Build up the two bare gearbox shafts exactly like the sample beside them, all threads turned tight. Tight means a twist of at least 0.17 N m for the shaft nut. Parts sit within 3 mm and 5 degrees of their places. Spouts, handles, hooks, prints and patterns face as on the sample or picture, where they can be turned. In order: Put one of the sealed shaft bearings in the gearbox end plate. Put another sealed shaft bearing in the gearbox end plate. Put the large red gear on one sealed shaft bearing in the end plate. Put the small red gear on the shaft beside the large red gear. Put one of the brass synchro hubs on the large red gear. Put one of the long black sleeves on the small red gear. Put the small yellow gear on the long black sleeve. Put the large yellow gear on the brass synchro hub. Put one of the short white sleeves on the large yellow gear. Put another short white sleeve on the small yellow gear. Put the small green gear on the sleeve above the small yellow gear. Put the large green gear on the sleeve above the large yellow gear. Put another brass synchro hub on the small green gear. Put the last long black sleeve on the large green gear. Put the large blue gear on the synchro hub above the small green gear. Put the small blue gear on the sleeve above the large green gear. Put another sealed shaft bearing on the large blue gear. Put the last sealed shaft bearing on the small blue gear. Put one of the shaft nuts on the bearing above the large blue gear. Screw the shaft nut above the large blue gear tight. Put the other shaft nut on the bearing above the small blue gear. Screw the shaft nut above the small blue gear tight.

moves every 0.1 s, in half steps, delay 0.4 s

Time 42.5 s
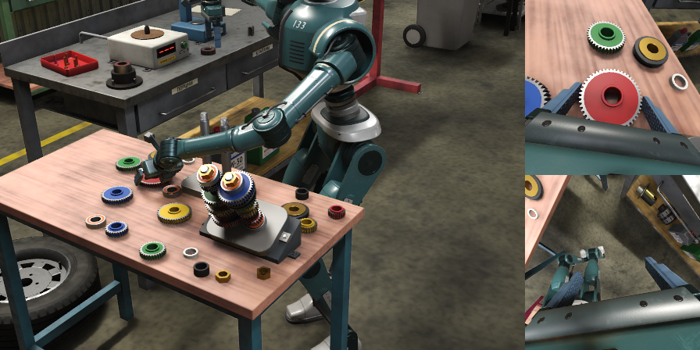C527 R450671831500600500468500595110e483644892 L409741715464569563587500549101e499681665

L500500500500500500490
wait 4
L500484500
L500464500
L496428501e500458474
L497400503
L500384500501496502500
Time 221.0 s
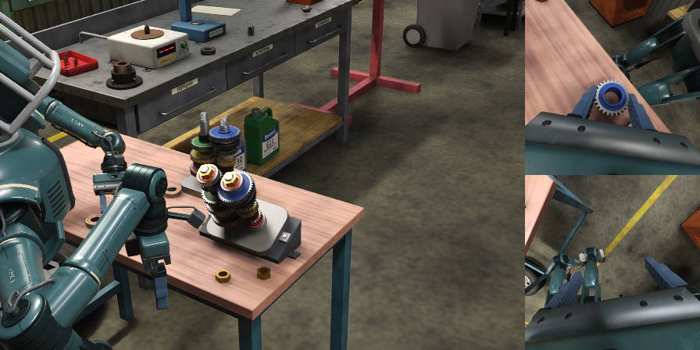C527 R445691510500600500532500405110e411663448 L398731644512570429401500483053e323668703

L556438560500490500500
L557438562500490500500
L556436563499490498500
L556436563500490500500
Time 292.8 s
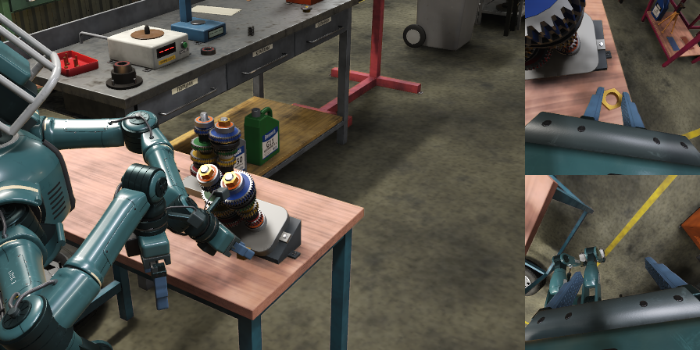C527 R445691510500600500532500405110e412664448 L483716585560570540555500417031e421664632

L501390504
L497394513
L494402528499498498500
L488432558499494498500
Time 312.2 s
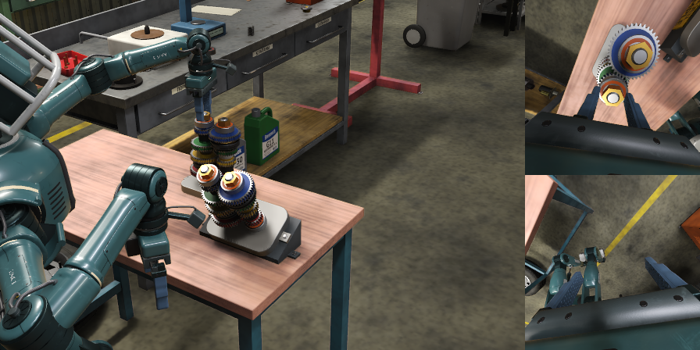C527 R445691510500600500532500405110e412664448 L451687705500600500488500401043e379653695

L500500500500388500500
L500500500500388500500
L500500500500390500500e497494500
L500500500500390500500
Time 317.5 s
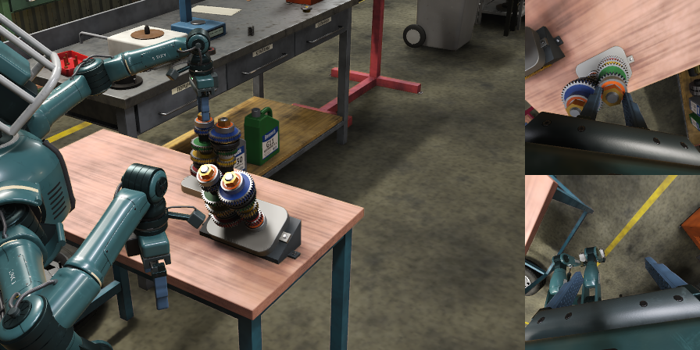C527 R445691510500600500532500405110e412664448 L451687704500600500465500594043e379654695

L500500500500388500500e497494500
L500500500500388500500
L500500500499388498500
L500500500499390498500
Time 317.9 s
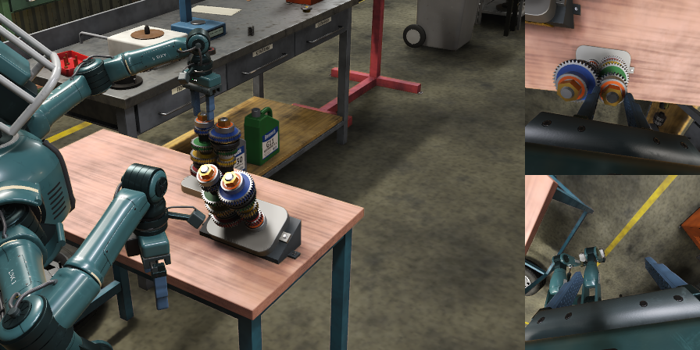C527 R445691510500600500532500405110e412664448 L451687704500600500413500548043e379654695

L500500500500390500500
L500500500500388500500
L500500500500388500500
L500500500500388500500
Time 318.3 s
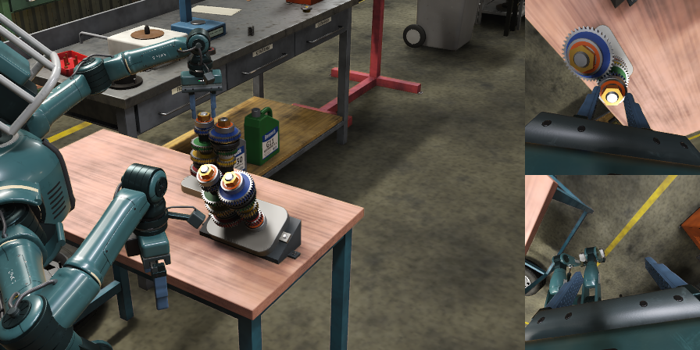C527 R445691510500600500532500405110e412664448 L451687705500600500405500468043e379653695

L500500500500390500500
L500500500500390500500e494492499
L500500500500388500500
L500498500500388500500
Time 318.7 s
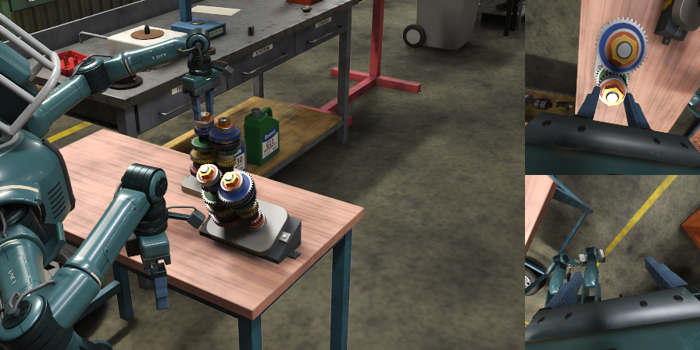C527 R445691510500600500532500405110e412664448 L451687705500600500460500408043e379654695

L500500500500390500500
L500502500500388500500
L500500500500388500500
L500500500500388500500
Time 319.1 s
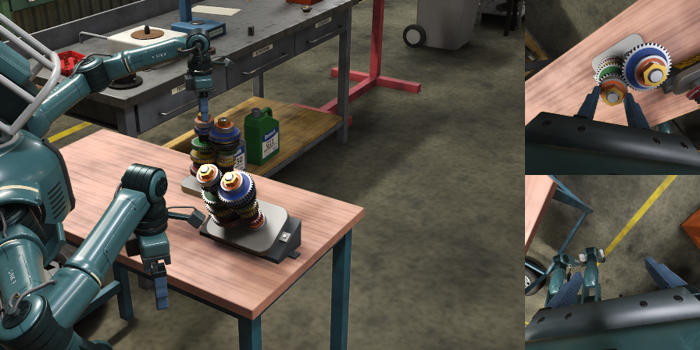C527 R445691510500600500532500405110e412664448 L451687705500600500541500409043e379652695

L500500500500390500500
L500500500500390500500
L500500500500390500500
L500500500500398500500
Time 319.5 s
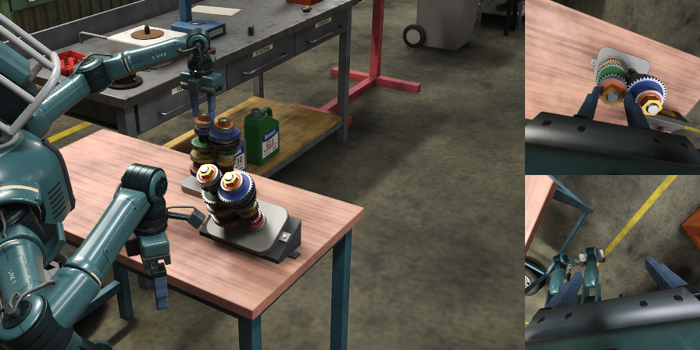C527 R445691510500600500532500405110e412664448 L451687705500600500591500459043e379653695

L499500498500412500483
L500500500500444500500
L498500501500482500500
L497500500500530500500e496496501
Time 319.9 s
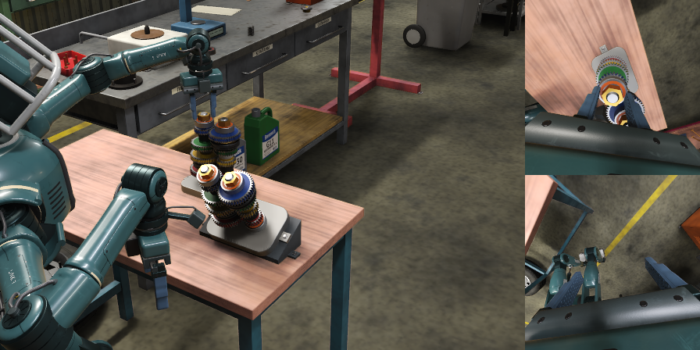C527 R445691510500600500532500405110e412664448 L451687705500600500588500548043e379653695

L497500500498568501500
L497500500498594501492
L498500501500606500500
L498500501500610500500
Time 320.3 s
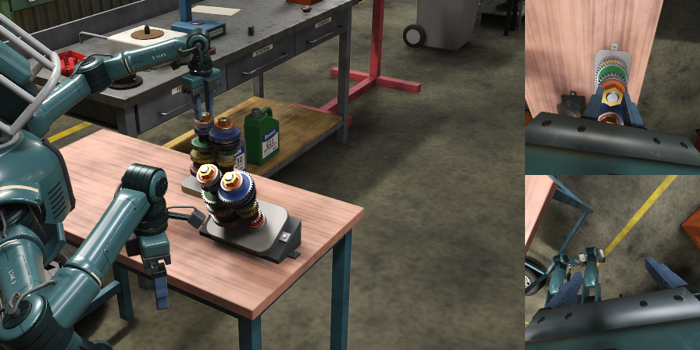C527 R445691510500600500532500405110e412664448 L451687704500600500570500572031e379652695

L498500501500610500500
L498500501500610500500
L498500501500610500500
L498500501500610500500
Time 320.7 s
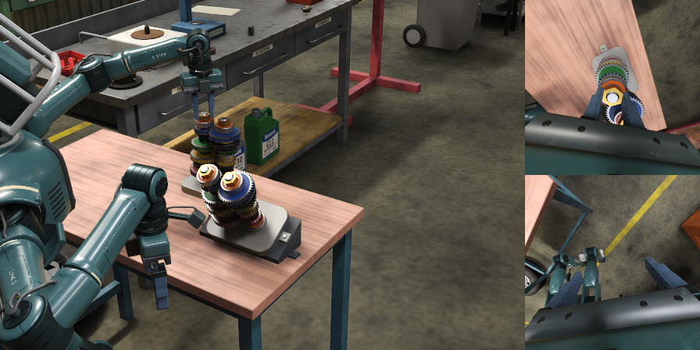C527 R445691510500600500532500405110e412664448 L451687704500600500599500510031e379653695

L498500501500610500500
L498500501500610500500e497494500
L500500500500610500500
L500498500500610500500
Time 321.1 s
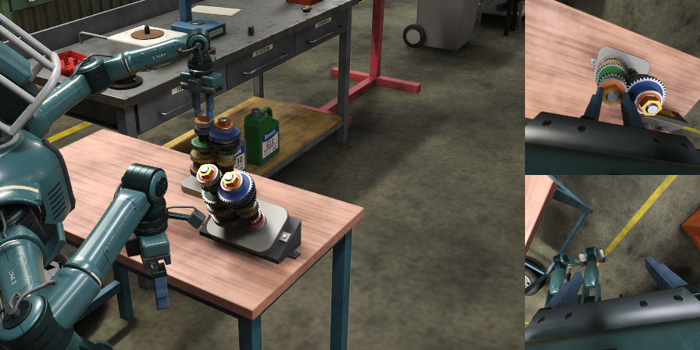C527 R445691510500600500532500405110e412664448 L451688704500600500575500434031e379653695

L500498500500608500500
L499498498500610500500
L497498500500610500500
L499498498500610500500
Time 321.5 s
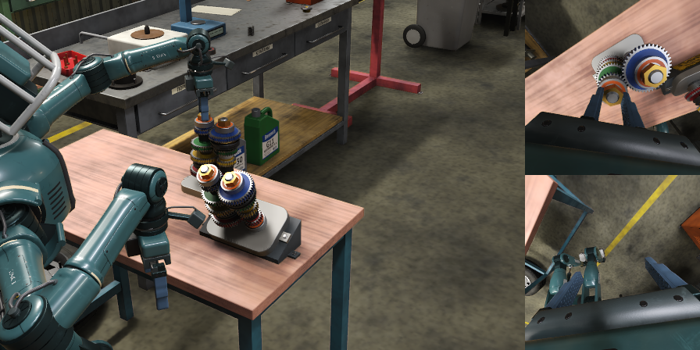C527 R445691510500600500532500405110e412664448 L451688704500600500503500400031e379653695

L499498498500610500500
L499498498500610500500
L499498498500610500500
L499498498500610500500
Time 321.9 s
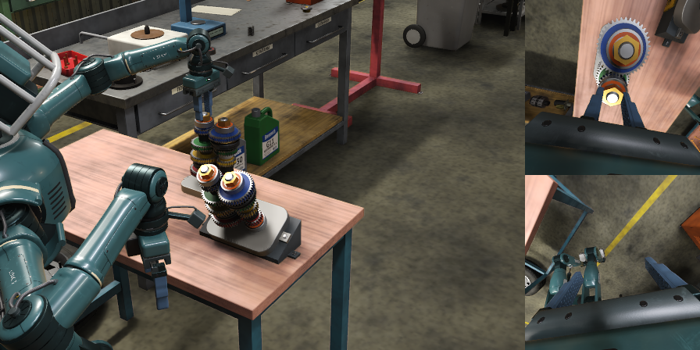C527 R445691510500600500532500405110e412664448 L451688705500600500429500429031e379653695

L499498498500608500500
L499498498500600500500
L497498497500598500490
L497498497500584500490
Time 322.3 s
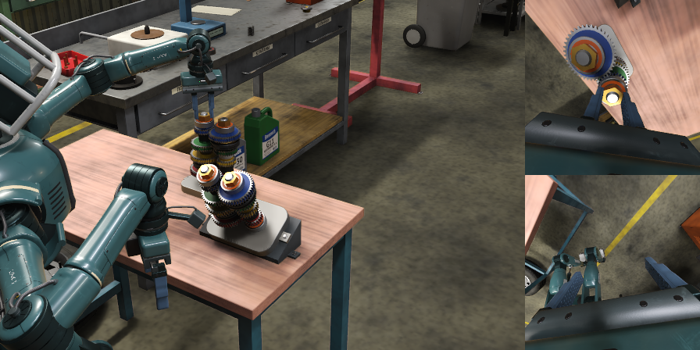C527 R445691510500600500532500405110e412664448 L451688705500600500400500493031e379654695

L497498500500570500500e500490500
L498498501500564500500
L500498500500558500500
L499498498500534500500
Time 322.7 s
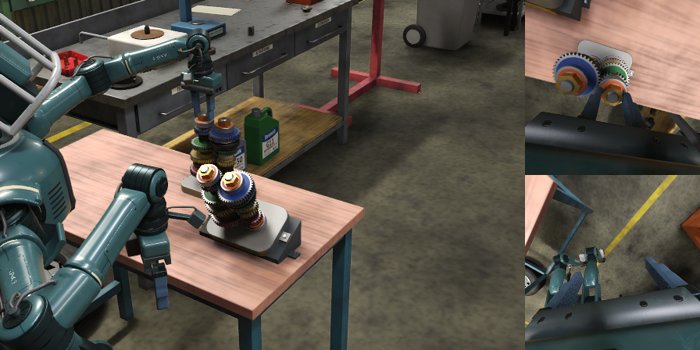C527 R445691510500600500532500405110e412664448 L451688705500600500419500559036e379654695

L499500498500512500500
hold
hold
L500500500500498500512
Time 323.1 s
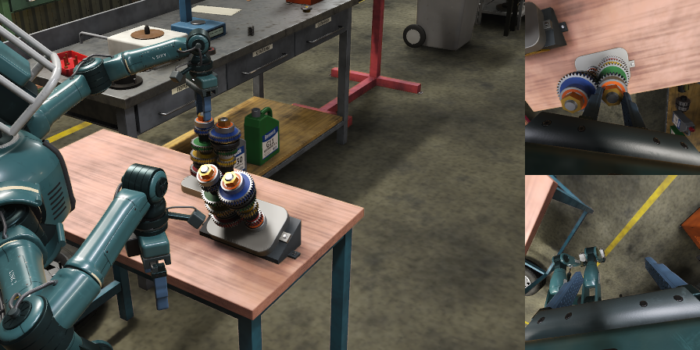C527 R445691510500600500532500405110e412664448 L451688704500600500456500590032e379653695

L500500500500490500500
L500500500500462500500
L500500500500432500500
L500500500500412500500
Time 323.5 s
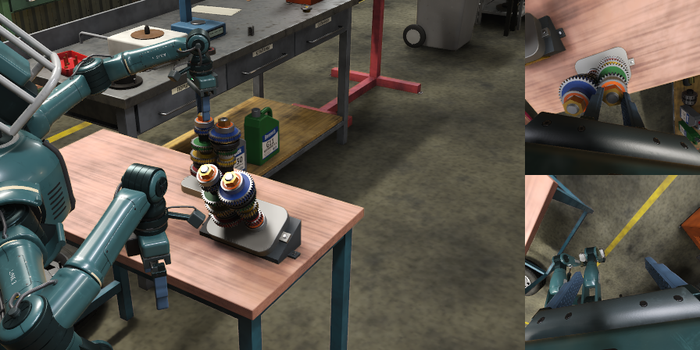C527 R445691510500600500532500405110e412664448 L451688704500600500458500591034e379653695

L500500500500400500500
L500500500500396500500
L500500500500396500500
L500500500500396500500
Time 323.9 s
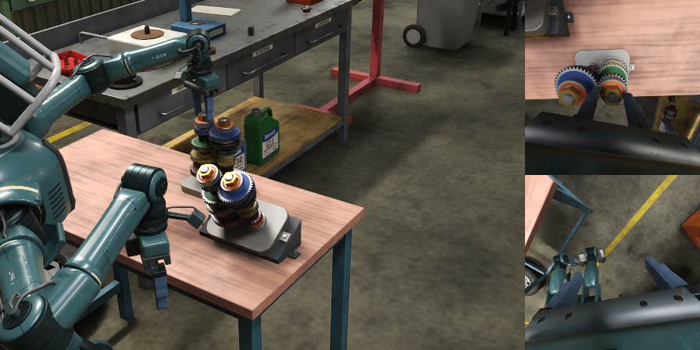C527 R445691510500600500532500405110e412664448 L451688704500600500423500564044e379653695

L500500500500396500500
L500500500499396498500
L500500500499396498500
L500500500500396500500
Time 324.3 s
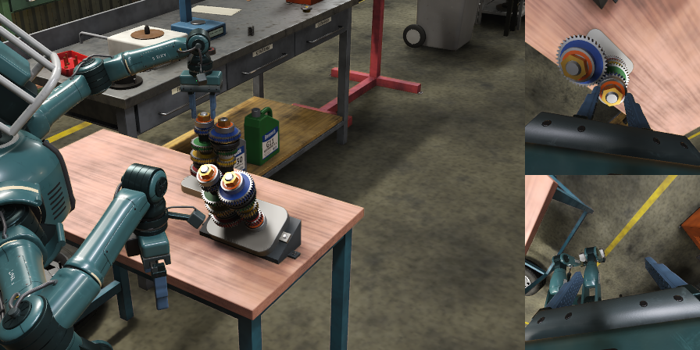C527 R445691510500600500532500405110e412664448 L451688704500600500400500492044e379654695

L500500500500396500500
L500500500500396500500e497492500
L500500500500398500500
L500498500500406500500
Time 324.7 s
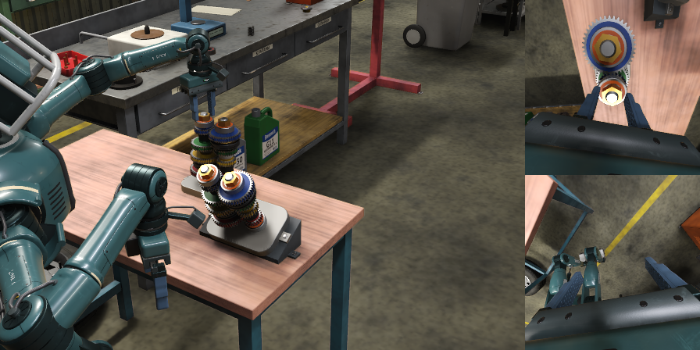C527 R445691510500600500532500405110e412664448 L451688704500600500428500431044e379654695

L500500500500420500483
L500500500500448500500
hold
L500500500500520500500
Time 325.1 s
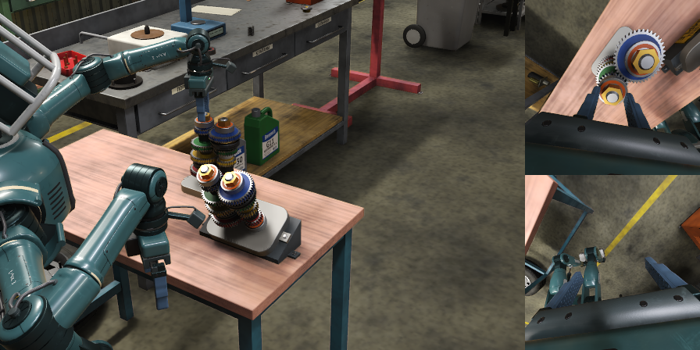C527 R445691510500600500532500405110e412664448 L451687704500600500504500400044e379653695

L500500500500550500500
L499500498500566500500
L499500498500570500500
L500500500500566500500
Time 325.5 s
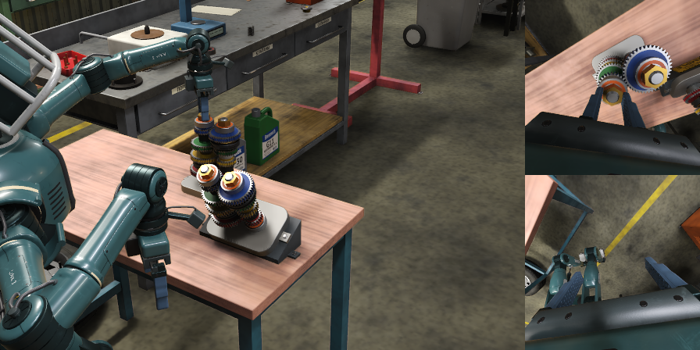C527 R445691510500600500532500405110e412664448 L451687704500600500525500403033e379653695

L502500499500564500500
L502500499500562500500
L500500497500554500500
L499500498500534500500
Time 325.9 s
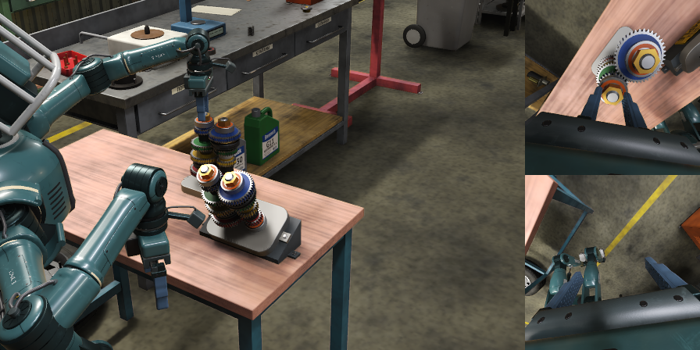C527 R445691510500600500532500405110e412664448 L451688705500600500482500402036e379653695

hold
L500500497
hold
L500500497500500500492
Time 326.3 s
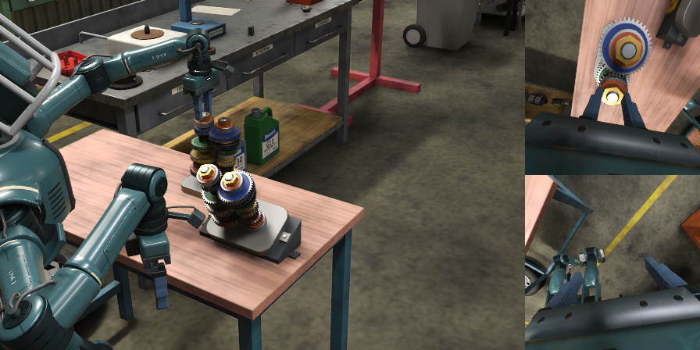C527 R445691510500600500532500405110e412664448 L451688705500600500444500417032e379653695

L500500497500504500500
L500500497500512500500
L500500497500530500500
L500500497500550500500
L500500497500560500500
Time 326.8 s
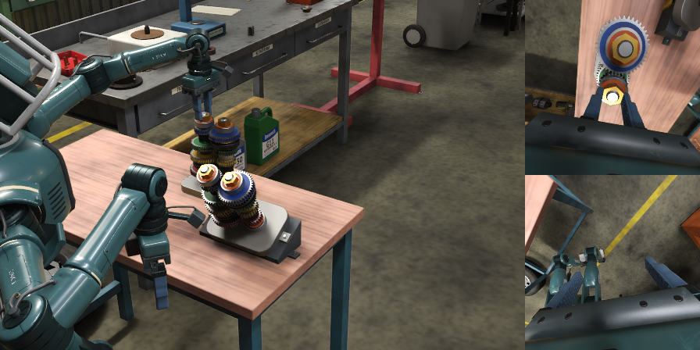C527 R445691510500600500532500405110e412664448 L451688705500600500442500418031e379654695

L502500496500560500490
L503500495500544500490
L505500491500524500490
L504500489500514500490
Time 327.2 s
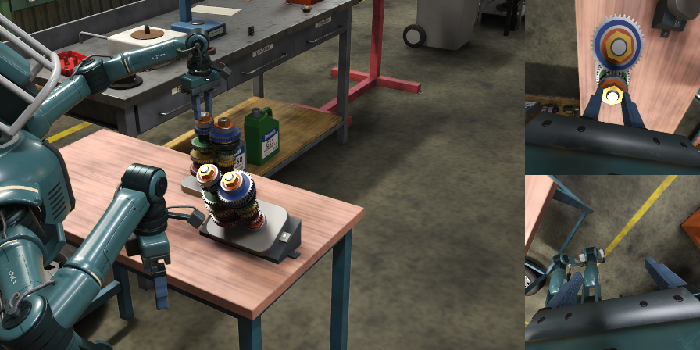C527 R445691510500600500532500405110e412664448 L450688705500600500427500431034e379654695

hold
hold
hold
L506500488497510500510
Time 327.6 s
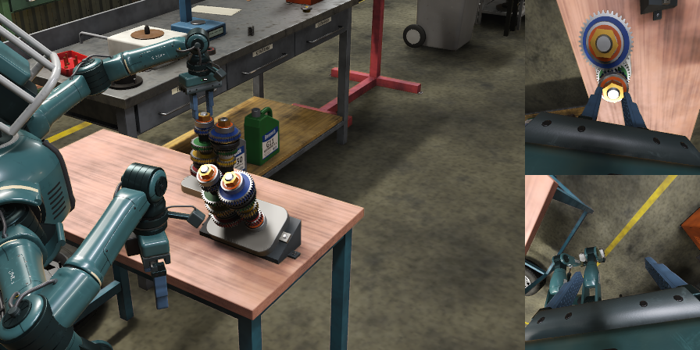C527 R444691510500600500532500405110e412664448 L450688706500600501416500446035e379654695

L506498488497510500504
hold
L498500501500502500503
hold
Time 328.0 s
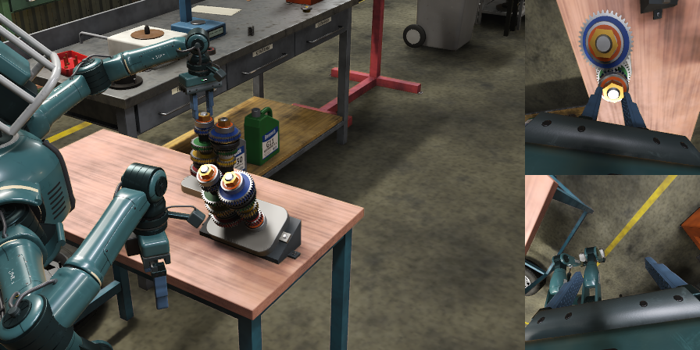C527 R444691510500600500532500405110e412664448 L451687705500600500414500448044e379654695

hold
L500494500
L500484503
L502466499500500500540
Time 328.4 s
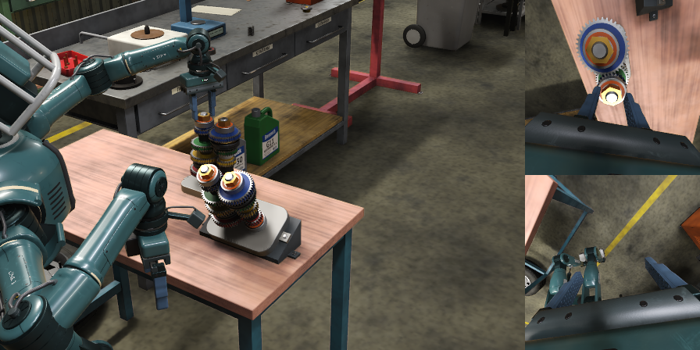C527 R445691510500600500532500405110e412664448 L451687704499600500413500450043e379654695

L501448492500500500540
L506444472500500500538e509466485
L509454444e506462485
L514466422e506462482
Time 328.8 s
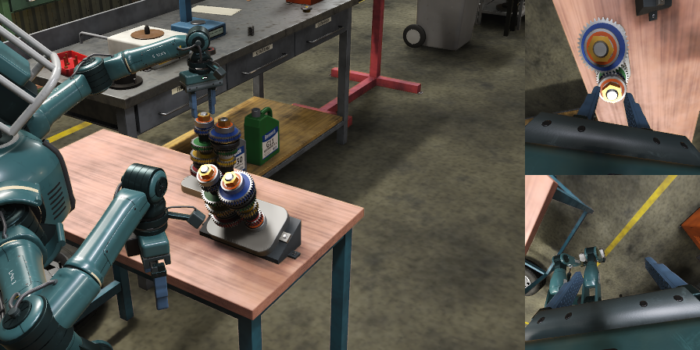C527 R445691510500600500532500405110e412664448 L451684704499600500413499450052e380652694

L515474413e508466481
L513478415e513474482
L512480423e512474480
L511484440e508474481
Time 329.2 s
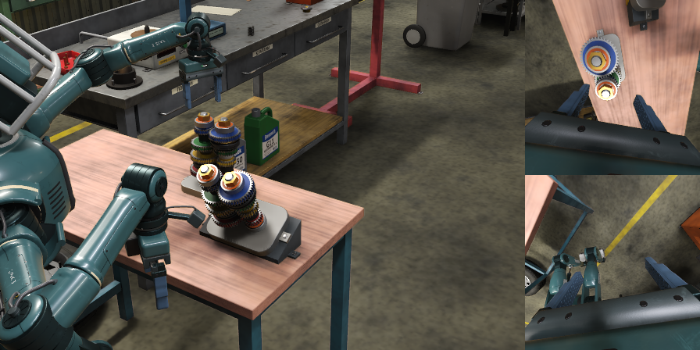C527 R445691510500600500532500405110e412664448 L452674696500600500413500450084e381646692

L505490462
L502496480
hold
hold
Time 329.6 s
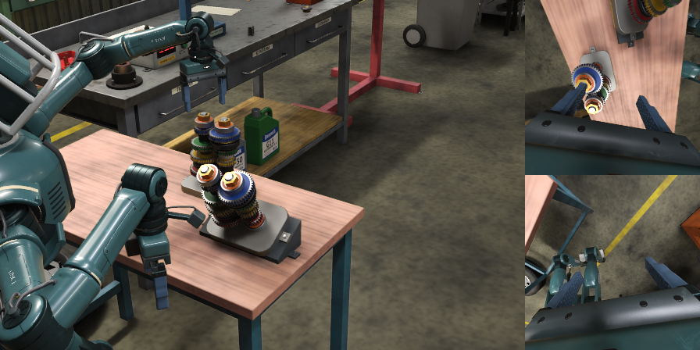C527 R445691510500600500532500405110e412664448 L455669677499600501413500450090e385638687

hold
hold
hold
L501502502
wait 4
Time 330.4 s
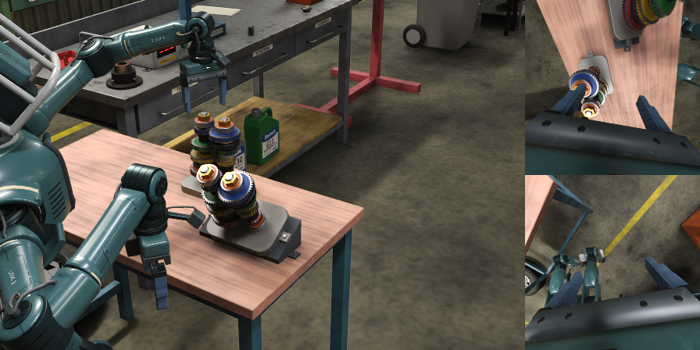C527 R445691510500600500532500405110e412664448 L455669675499600500413500450090e385638686

hold
hold
hold
hold
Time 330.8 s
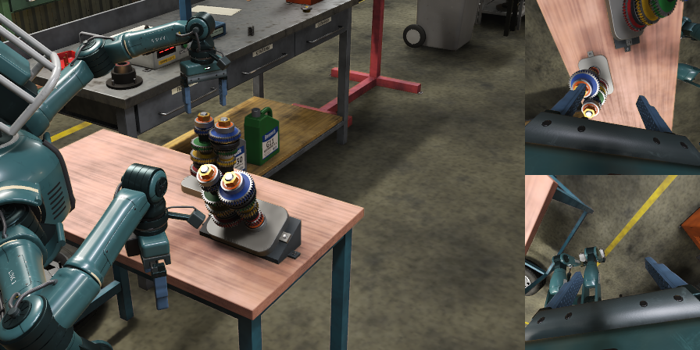C527 R445691510500600500532500405110e412664448 L456669675499600500413500450090e385638686

hold
hold
hold
hold
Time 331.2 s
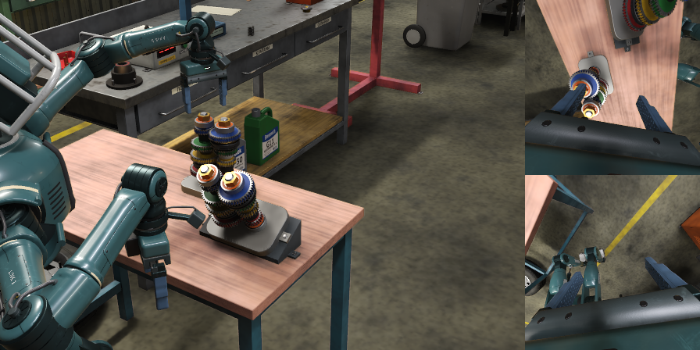C527 R445691510500600500532500405110e412664448 L456669675499600500413500450090e385638686

done
